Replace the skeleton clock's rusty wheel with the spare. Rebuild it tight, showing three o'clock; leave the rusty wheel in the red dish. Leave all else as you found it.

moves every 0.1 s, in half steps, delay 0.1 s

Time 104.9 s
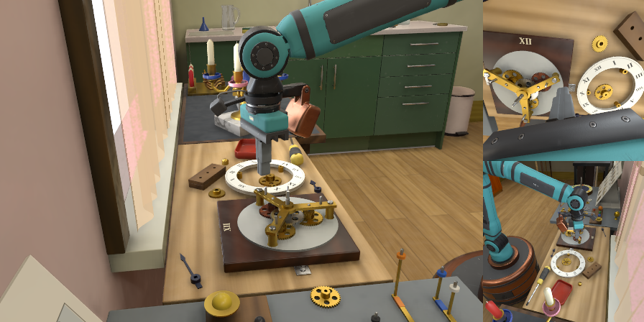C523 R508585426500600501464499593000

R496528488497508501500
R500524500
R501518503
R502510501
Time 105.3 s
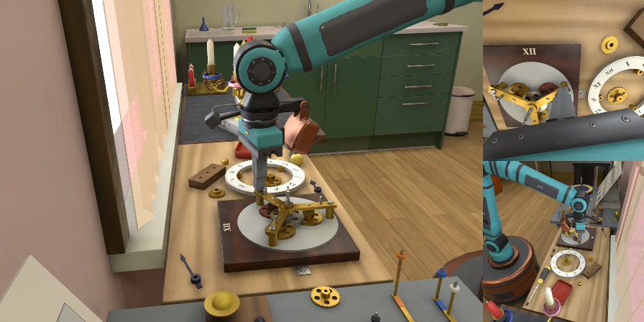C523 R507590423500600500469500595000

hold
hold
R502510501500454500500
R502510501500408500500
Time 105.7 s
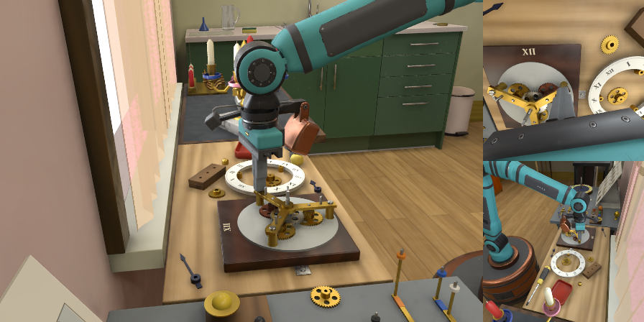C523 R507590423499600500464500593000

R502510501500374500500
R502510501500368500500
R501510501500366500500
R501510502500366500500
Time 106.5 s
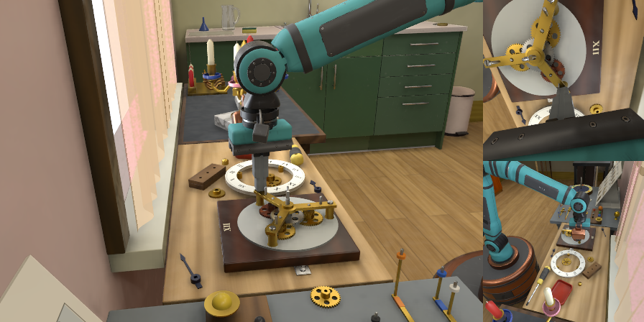C523 R508590424500600500405500470000

R498510499499366502500
R498510499499366502500
R499510499499366501500
R499510498499366503500
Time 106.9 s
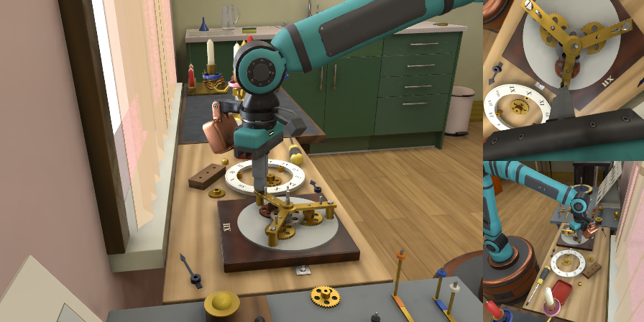C523 R508590424501600500467500406000

R499510498499366503500
R500510498498366502500
R500510498498366500500
R501510498498366499500
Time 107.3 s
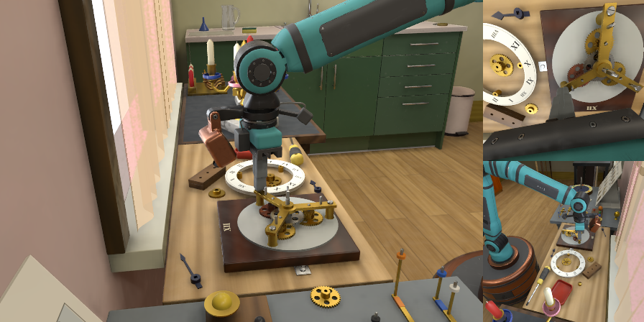C523 R507590424500600500547500412000

R499510497498366499500
R500510497500366500500
R500510497498366501500
R501510497498366501500
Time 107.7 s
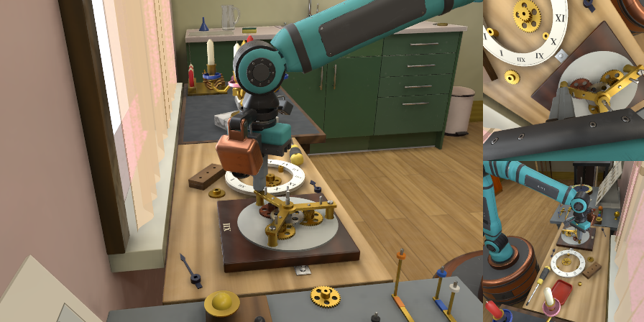C523 R507590424500600501597501474000

R501510498498366499500
R502510498500366498500
R502510498500366500500
R503510497500366500500
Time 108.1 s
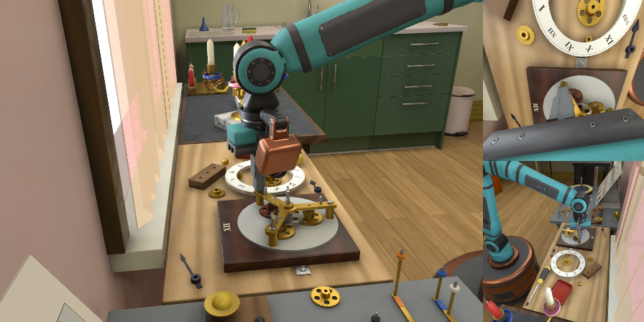C523 R507590424500600500585500553000

R504510498500366500500
R504510499501374499500
R503510501499412498500
R502510499499456498500
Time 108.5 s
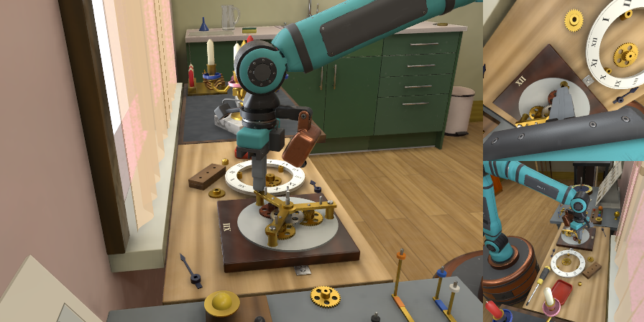C523 R507590423499600500526500597000

hold
hold
hold
R502500500
R502492500500506500500
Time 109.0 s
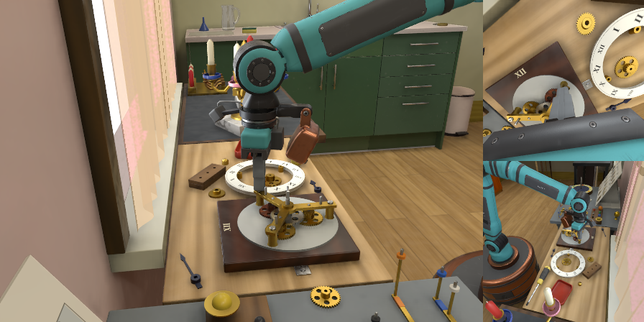C523 R507590423500600500521500598000

R502490500500544500500
R502490502500588500500
R502494501500620500500
R503496501500630500500
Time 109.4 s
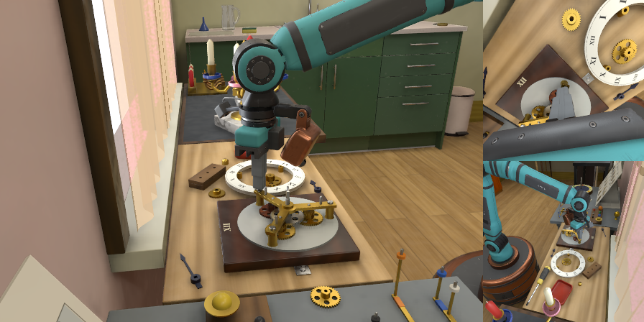C523 R507589423500600500560500580000

R503498500498632501500
R503496503499632501500
R503496502499634502500
R502496501500632500500
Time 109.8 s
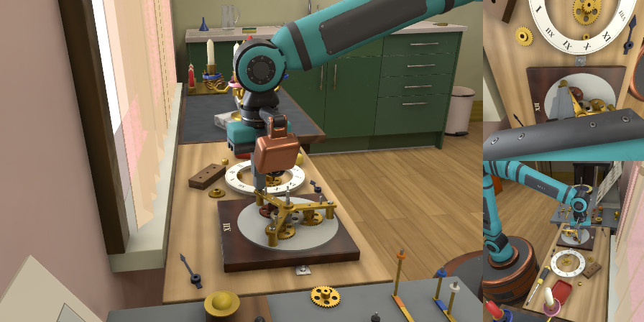C523 R507589423500600500599500510000

R502498500500632500500
R502498502500632500500
R503498501500632500500
R503498501500632500500
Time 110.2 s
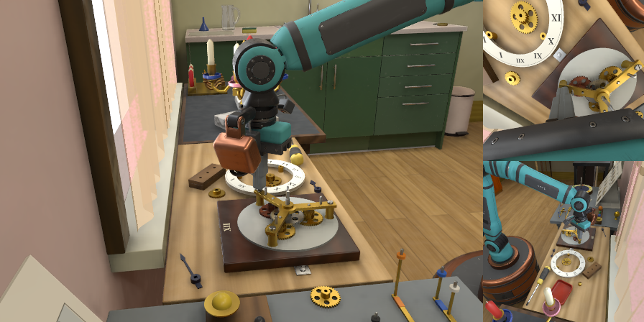C523 R507589423500600500582500442000

R501498502500632500500
R502498501499632502500
R502498501499632502500
R502496500500632500500
